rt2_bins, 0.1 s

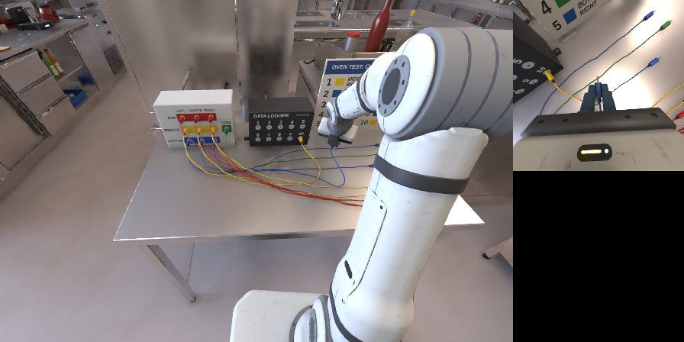R 629 -97 114, 46 -22 -86, -43 -90 0, 12. Base. Head 3 46. Camera 4 154 591, 70 4 -72, 5 -100 0

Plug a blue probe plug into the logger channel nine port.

0 130 144 122 127 128 144 255 128 128 128 128 128
